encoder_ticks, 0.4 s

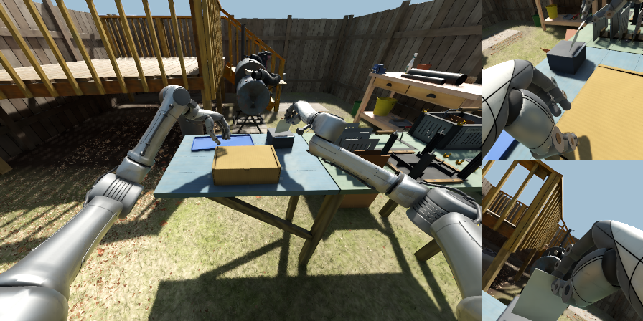R joints 55 52 -46 93 8 -32 68, 850 -216 183, 71 24 -66, 65 14 75, 0, tips 18 44 132, 25 56 135, 6 58 134, -11 55 131. L joints 63 28 -17 84 73 -88 17, 737 75 141, -23 -37 -90, -78 62 -6, 34, tips 15 -26 134, 25 -76 136, 6 -76 135, -11 -76 131. Torso joints 544. Base. Head 0 36. Camera 144 -1 458, 81 0 -59, 0 -100 0
2671,2639,1529,3105,2138,1688,2821,0,18,44,132,25,56,135,6,58,134,-11,55,131,2763,2368,1858,3009,2878,1046,2237,34,15,-26,134,25,-76,136,6,-76,135,-11,-76,131,544,0,0,2048,2047,2452

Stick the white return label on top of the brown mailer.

2632,2574,1541,3264,2001,1497,2879,0,16,53,129,23,48,131,6,54,133,-11,54,131,2828,2373,1806,2949,2909,989,2066,34,14,-26,134,25,-76,136,6,-76,136,-12,-76,131,544,0,0,2048,2046,2453
